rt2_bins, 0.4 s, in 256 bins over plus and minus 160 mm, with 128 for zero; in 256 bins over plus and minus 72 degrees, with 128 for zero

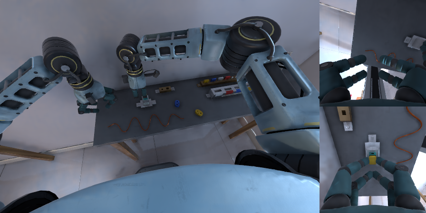R 461 21 936, 0 0 -100, -100 -3 0, 10, tips 19 -13 130, 19 13 131, -19 5 130, -19 -5 130. L 392 171 975, 0 0 -100, 29 -96 0, 23, tips 19 20 109, 19 -20 109, -19 -20 109, -19 20 109. Base. Head -10 58. Camera 121 -11 1358, 52 -9 -85, -17 -98 0

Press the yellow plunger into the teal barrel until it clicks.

0 128 128 120 128 128 128 255 128 139 118 128 116 110 128 116 110 128 140 110 128 128 128 128 128 128 201 128 128 128 128 128 128 128 128 128 128 128 128 128 128 128 128 128
